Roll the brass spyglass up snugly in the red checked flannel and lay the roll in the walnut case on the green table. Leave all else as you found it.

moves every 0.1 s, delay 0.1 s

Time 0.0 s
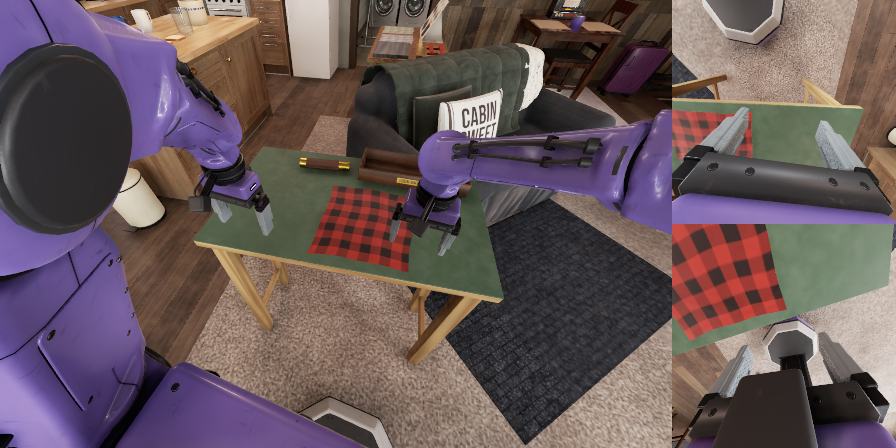C549 R546614336500600500594500465094e565521263 L454604342500600500406500535094e471509270

hold
B504500502
B513500506
B527500513
B541501520
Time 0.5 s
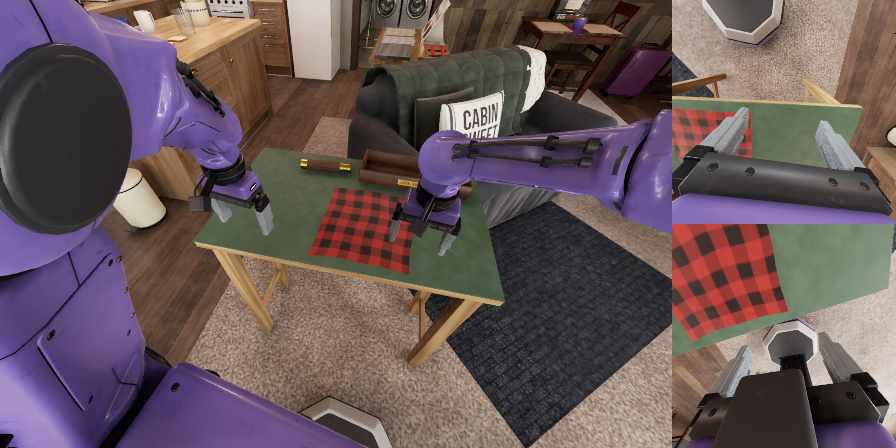C549 R546613336500600501594500465094e566521265 L454604342500600501406500535094e471509272

B552501526
R500502504 L500502504 B560502529
B565502531
B567502532
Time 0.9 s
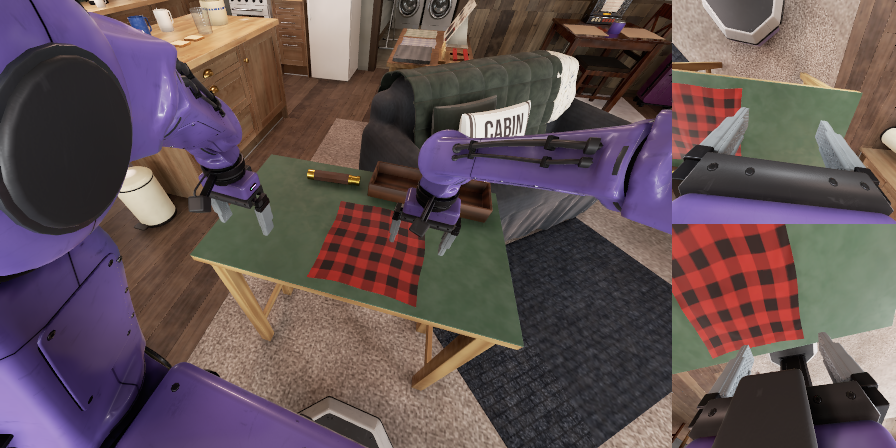C549 R546614336500600500594500465094e565521263 L454604342500600500406500535094e470509270

B566502530
B562502529
B554501526
B543501520
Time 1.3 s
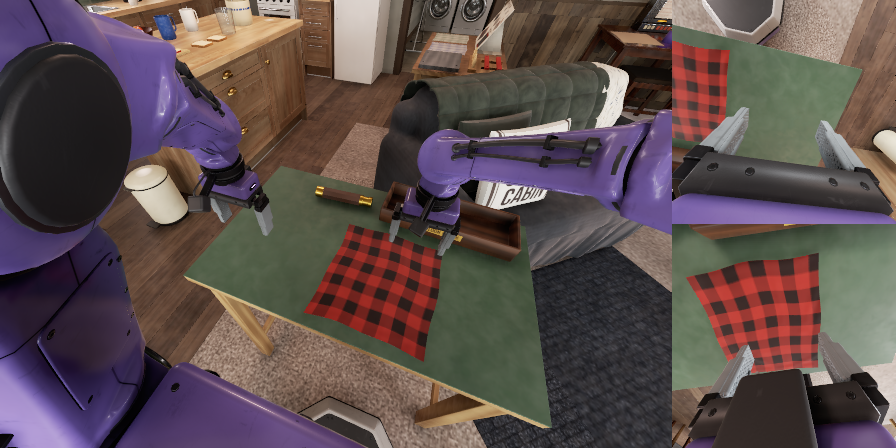C549 R545614335500600500594500465094e565521262 L453604341500600500406500535094e470509269

B530501514
R500498496 L500498496 B516500508
hold
hold
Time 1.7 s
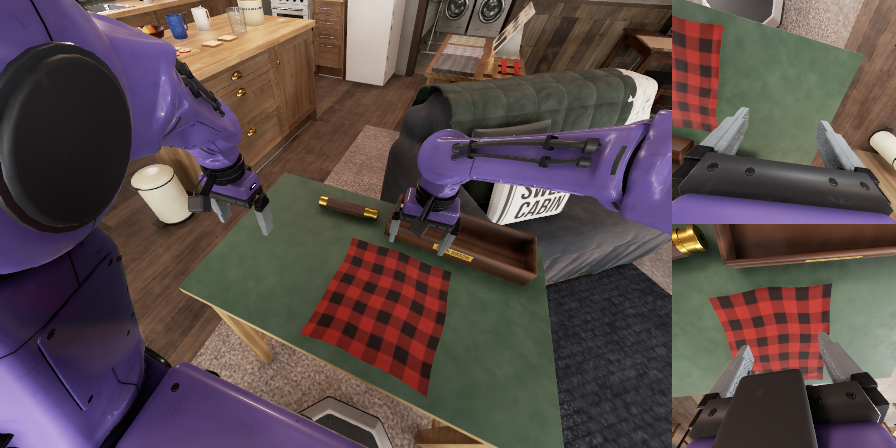C549 R546614335500600500594500465094e565521262 L454604341500600500406500535094e470509269

hold
hold
hold
R502504490500491500494 L517508516500513500500e488499515
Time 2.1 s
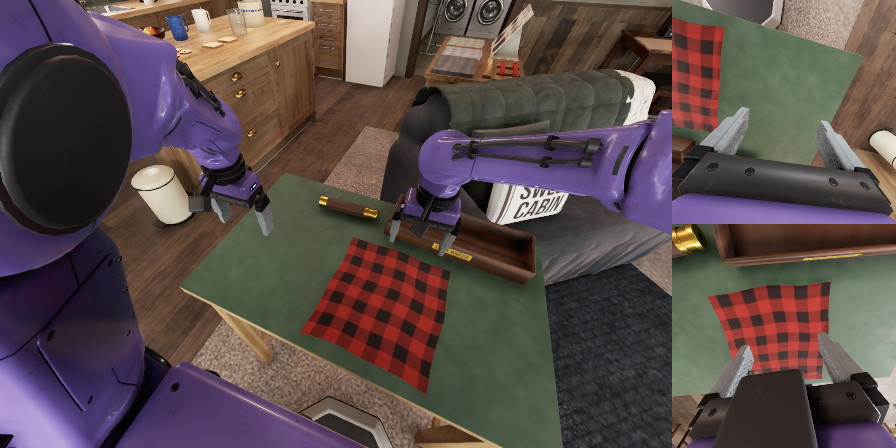C549 R546614335500600500594500465094e565521263 L454604342500600500406500535094e471509270

R504507478500482500488 L534514531500527500500
R506510469500474500500 L549521544500539500500
R507513467500471500493 L555523550500543500500
R508513467500470500500 L557524552500544499500
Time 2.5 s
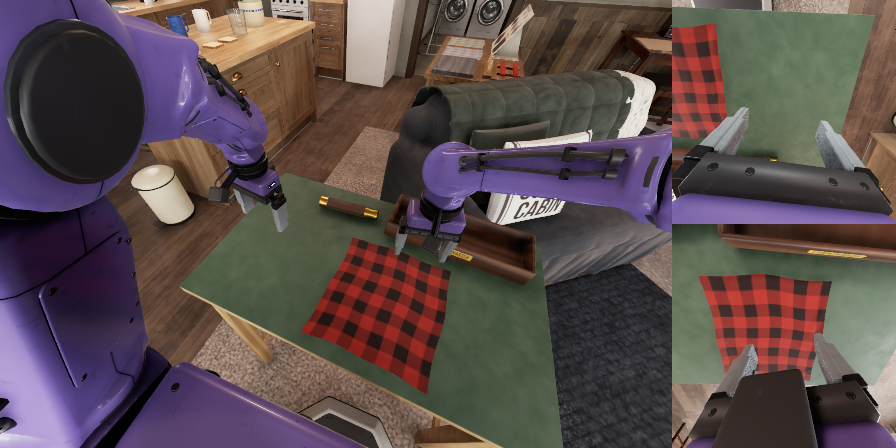C549 R547616328500600500599500487075e570519259 L466609353499600499423500564094e468511282

R507513465500470500494 L557524552501544499500
R507512464499470500500 L556524551501544499500
R507512464499471500494 L556524550501544499500e511537550
R507512465499471500500 L556524551501544499500
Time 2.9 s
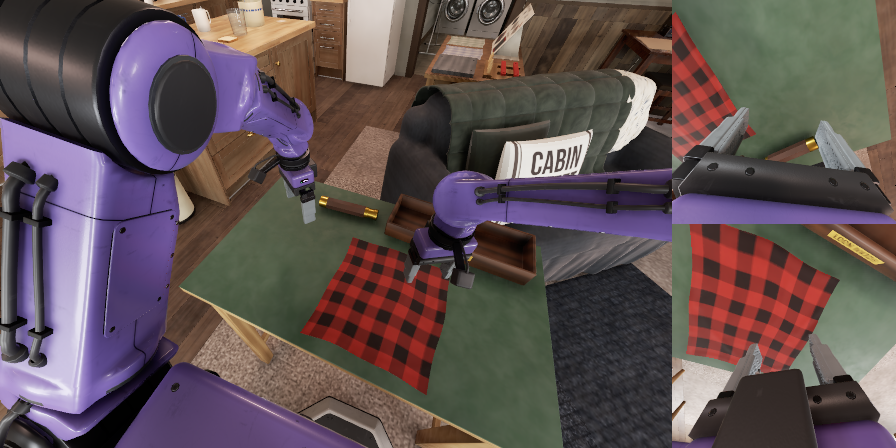C549 R550621317500600500598500521063e577517254 L484617369500600499462501592094e469520299

R507512466500471500494 L556525551501544499500
R507512466500470500500 L555526550501543499500
R507512465500470500493e525502487 L551527546501540499500
R506512465499470500500e525503487 L543530540501534499500
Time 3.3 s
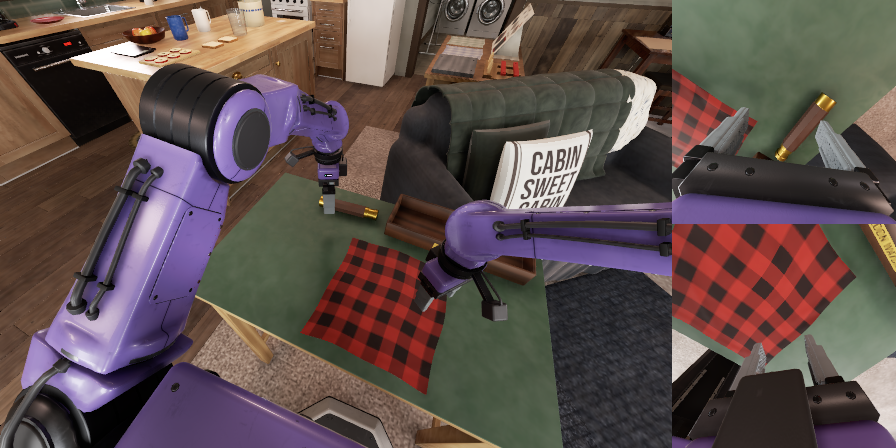C549 R552625306500600501586500551050e584516249 L501625385500600499508502600094e473537314

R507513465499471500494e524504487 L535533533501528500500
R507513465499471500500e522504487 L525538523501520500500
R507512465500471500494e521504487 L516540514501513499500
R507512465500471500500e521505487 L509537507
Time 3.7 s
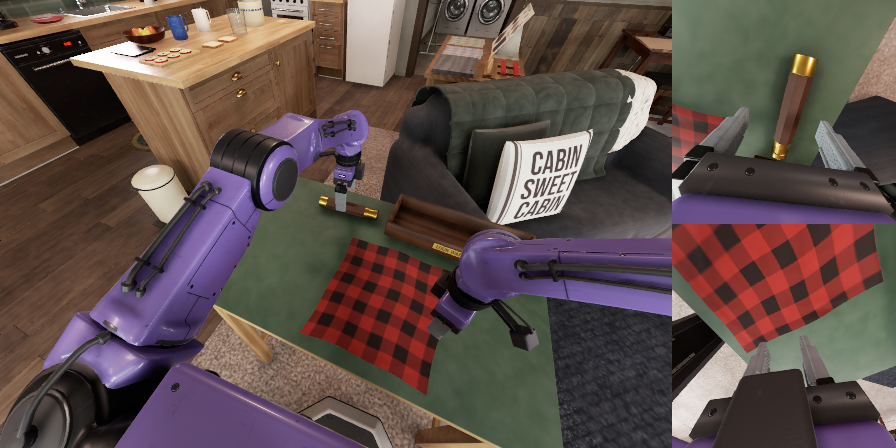C549 R554629295500600500565500576038e591517245 L510636393499600498533502594094e476557322

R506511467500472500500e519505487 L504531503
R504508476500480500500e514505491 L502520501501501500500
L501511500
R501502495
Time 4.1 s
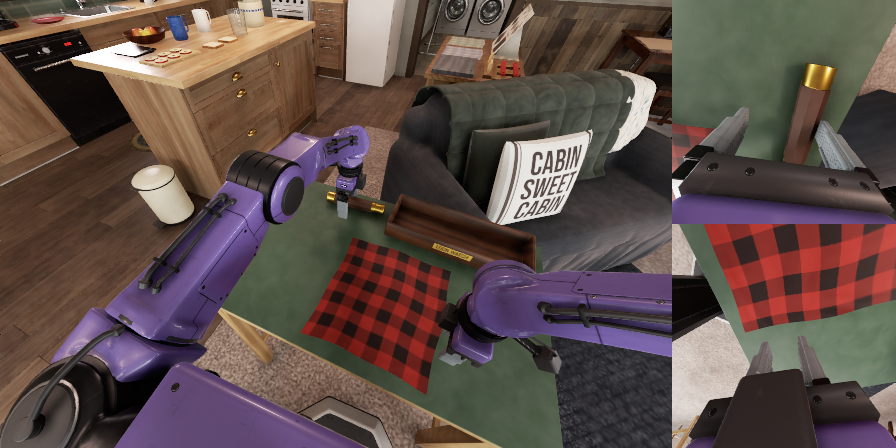C549 R556632287500600501544500590038e597518242 L511643395501600501536499593094e476562323

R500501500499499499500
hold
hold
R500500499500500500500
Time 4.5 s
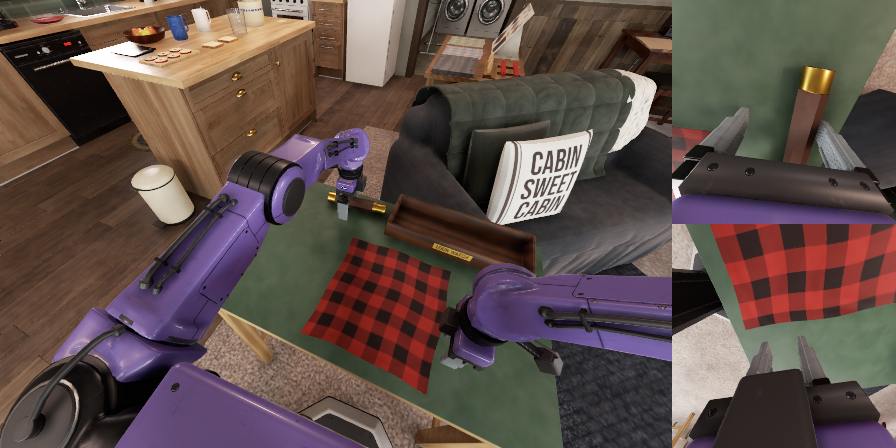C549 R556632286500600500543500590038e596518242 L511644395501600500536500593094e477562323

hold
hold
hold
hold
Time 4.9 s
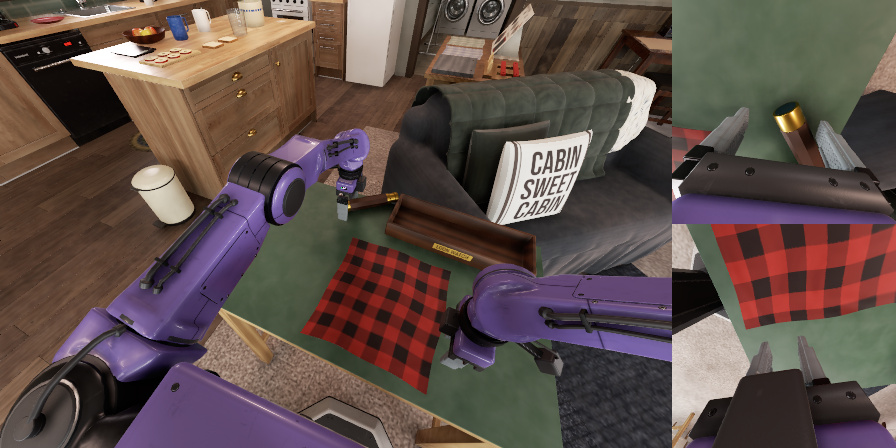C549 R556632286500600500543500590038e597518242 L511645394500600500536500593094e477563323

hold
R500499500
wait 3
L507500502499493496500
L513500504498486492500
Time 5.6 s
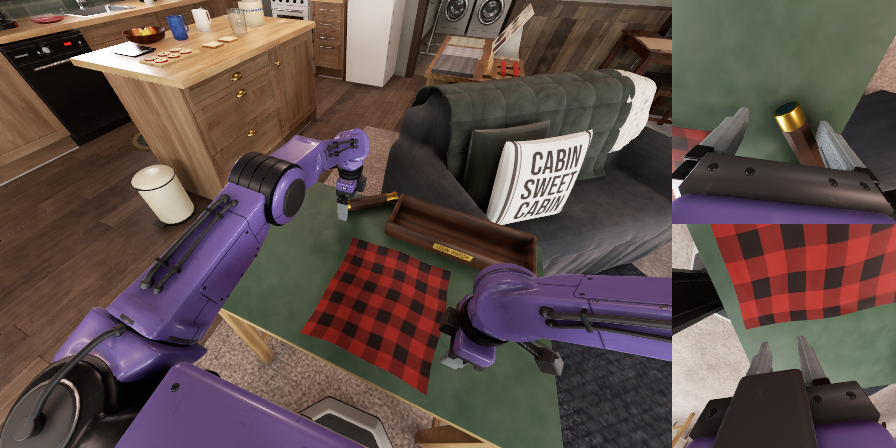C549 R556632286500600500543500590038e597518242 L511645394500600499536501593094e477563323

L519501506497480488500
L520501507497478487500
L521502508498478486500
L521501508499478486500
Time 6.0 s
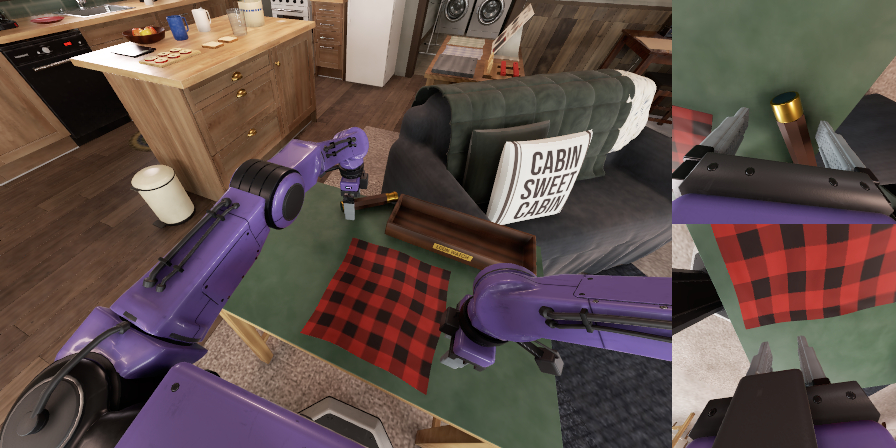C549 R556632286500600500543500590038e597518242 L517645396512599498516500599094e475568324

L521501509500478486500
L521500509500477486500
L521500510501477486500
L520500510502478486500
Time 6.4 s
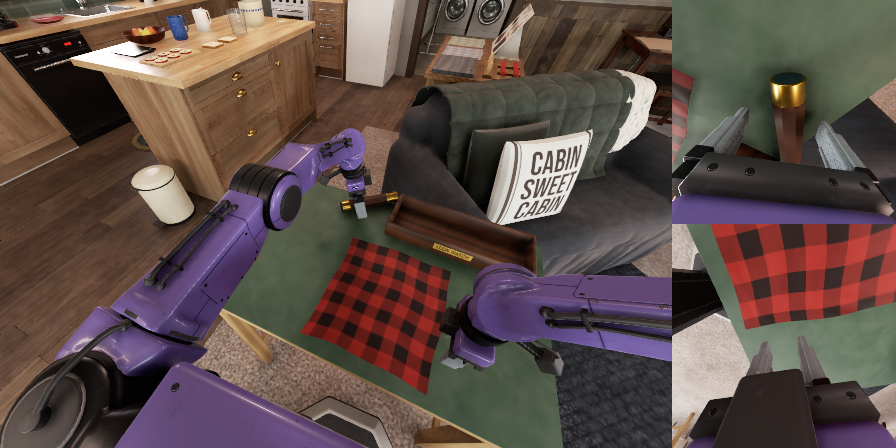C549 R556632286500600500543500590038e597518242 L524645399527596502491500600094e474568325

L514499507502485490500
hold
L502499501501497498500
hold
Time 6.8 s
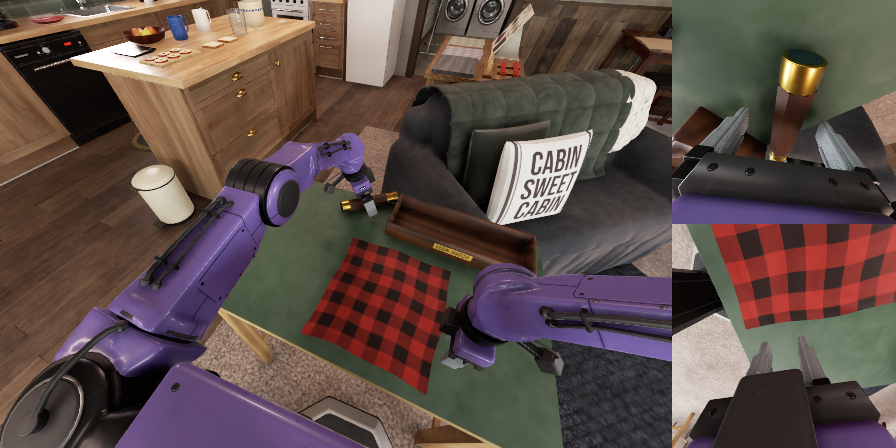C549 R556632286500600500543500590038e597518242 L528645401536593509475501597094e474566325

hold
L500500500
L501502501
L502505501
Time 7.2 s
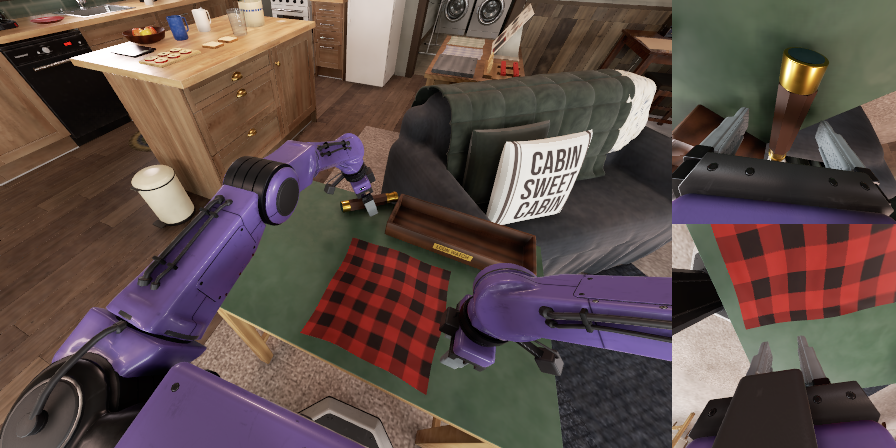C549 R556632286500600500543500590038e597518242 L528645401536593509475500597094e474565325

L502506502
L502505502500499500500
L501503501
hold
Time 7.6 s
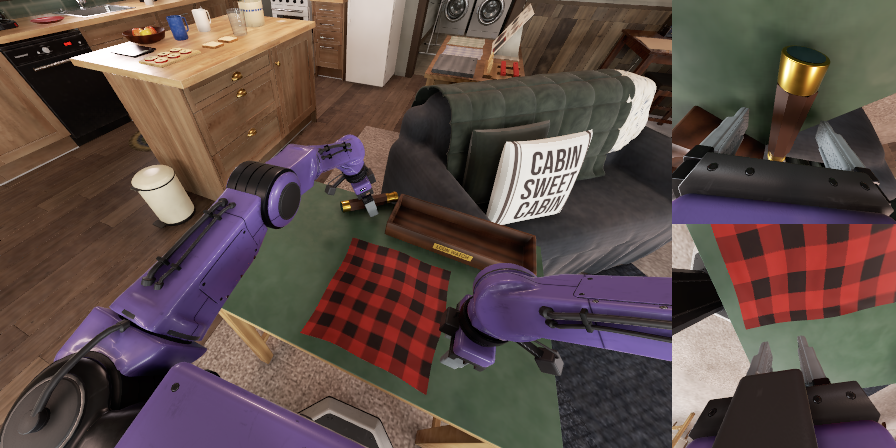C549 R556632286500600500543500590038e597518242 L529647401536593509474500597094e474568325

hold
L500500500500500500460
L500500500500500500460
L500500500500500500460
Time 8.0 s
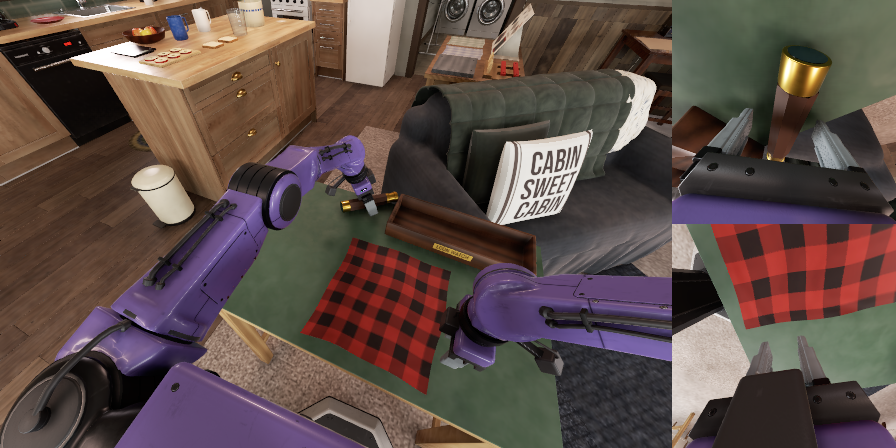C549 R556632286500600500543500590038e597518242 L529647402536593510474500596054e474568325

L500500500500500500460
L500499500500500500460
L500499500500500500490
L499497499500500500490
L493487497500500500490
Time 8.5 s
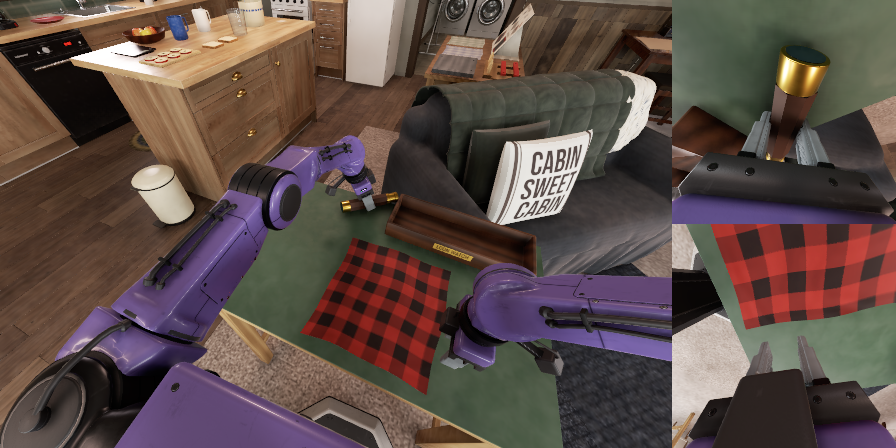C549 R556632286500600500543500590038e597518242 L529647401536593509474500596037e474568325

L486474494
L483464488500501500500
L484460480500503500500
L489462468500505500500e491443483
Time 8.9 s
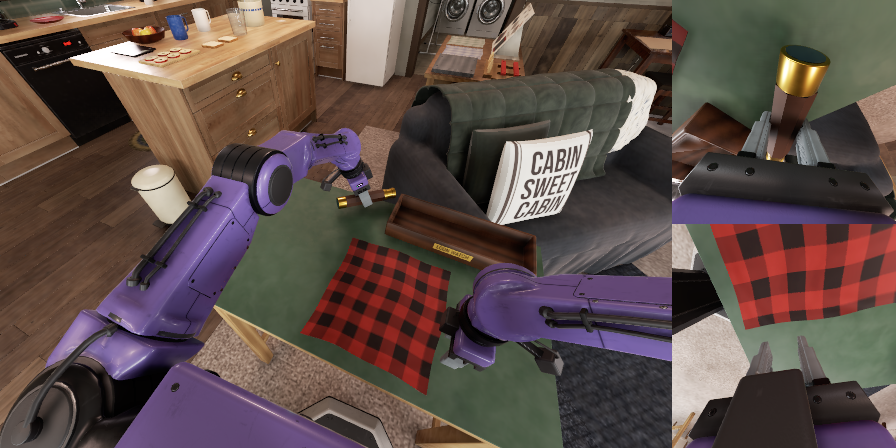C549 R556632286500600500543500590038e597518242 L524638399536593510474500597037e471555323

L495466457500507500500
L500475445499510500500
L505483436499514500500
L508492429499517500500
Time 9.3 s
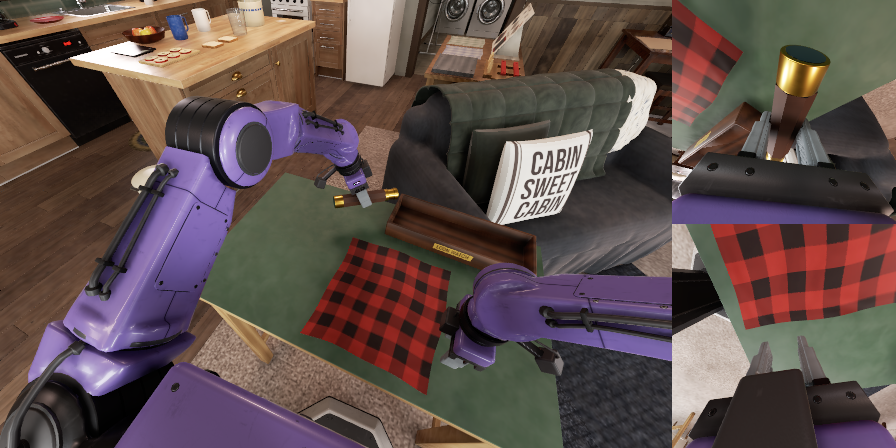C549 R556632286500600500543500590038e597518242 L523630386537593507482500598037e469541317

L510498425499519500500
L510504422500521500500
L510507421500521500500e495476479
L508511421500522500500e497481482
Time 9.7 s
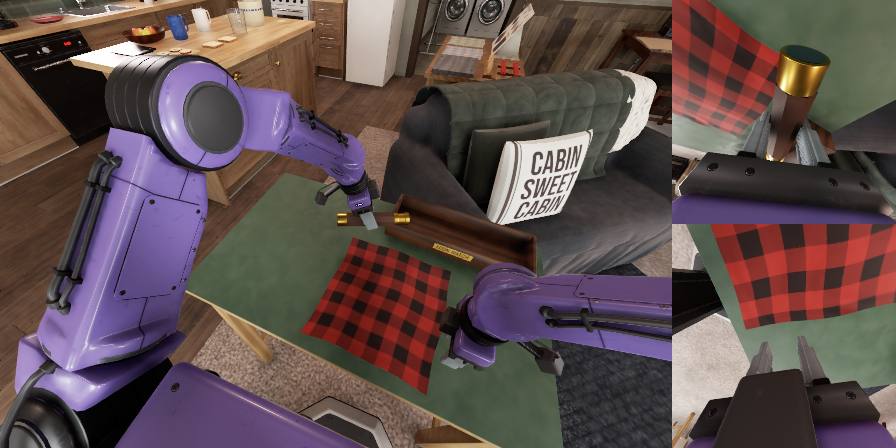C549 R556632286500600500543500590038e597518242 L527630360538593499505500600037e466527308

L507514422499522500500
L506518424499521500500
L505520427499520500500
L504522435499518500500
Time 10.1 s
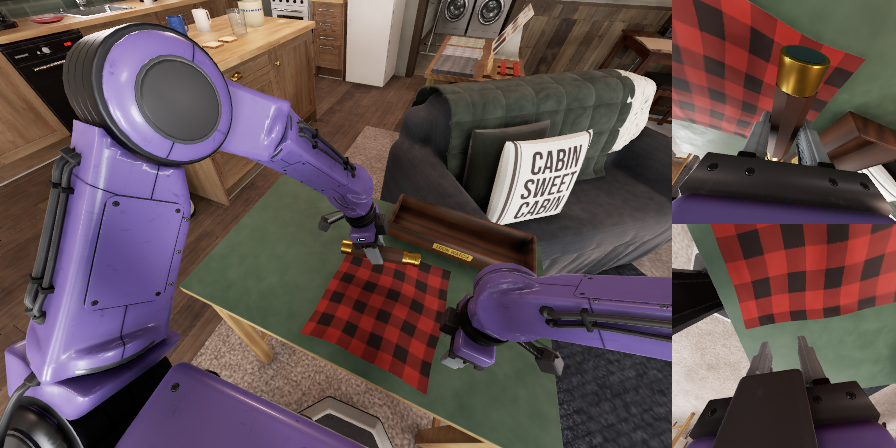C549 R556632286500600500543500590038e597518242 L529635336536593490527500596037e465523304

L502523445500516500500
L501525458500512500500
L500526470500508500500
L500520482
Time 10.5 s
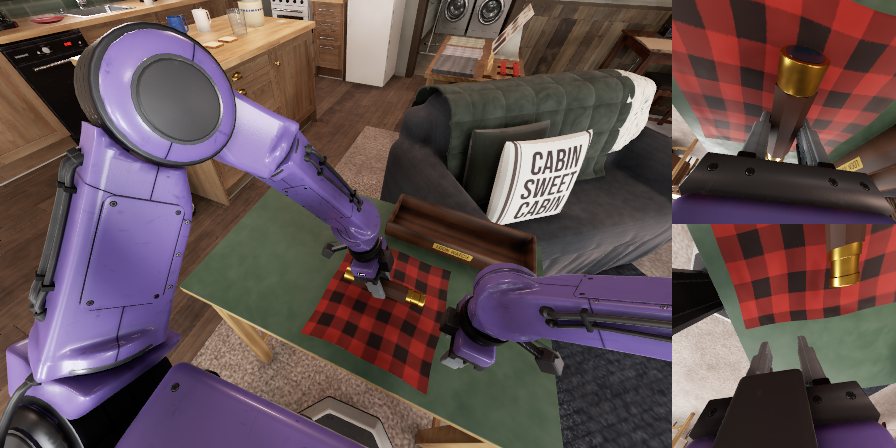C549 R556632286500600500543500590038e597518242 L529643321534593485541500591037e467525305

L500512491
L500504497500501500500
L500501499
hold
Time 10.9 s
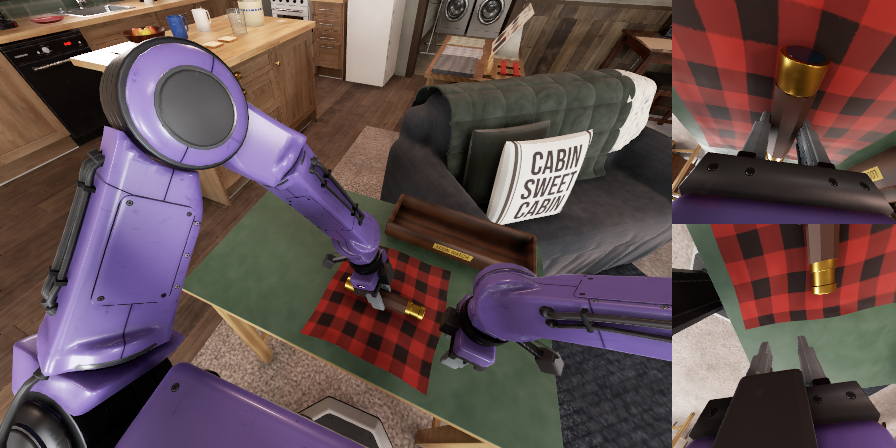C549 R556632286500600500543500590038e597518242 L529646318534593484543500590037e468526306

hold
hold
L500500500500500500521
L499498500500500501500
R499501500 L494485501503500506500
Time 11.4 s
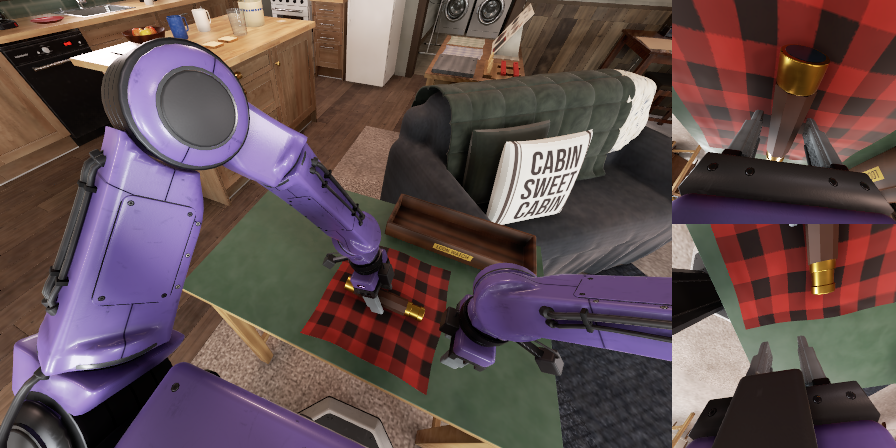C549 R556632286500600500543500590038e597518242 L529646318533593484543500590058e468526306

R496502500 L487471500506500513495
R488506500 L476468491509500518500
R479510499 L466476480510500521491e519469435
R469515499 L458490471509500520500e511477446
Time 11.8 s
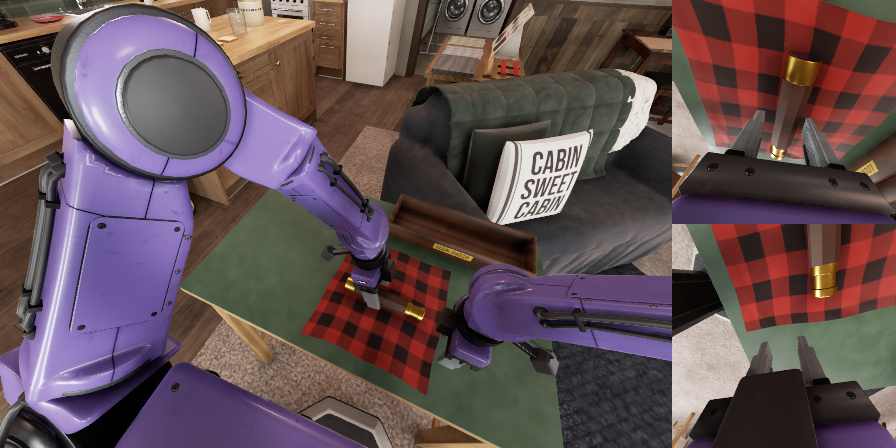C549 R553633286500600500543500590038e594518245 L524638317519598491543500590046e473517291

R463519500 L454502467508500518496e505484460
R461522500 L456511467506500513500e500491476
R461524499 L460517468504500509496e499495489
R462525497 L466522471502500506500e499500501
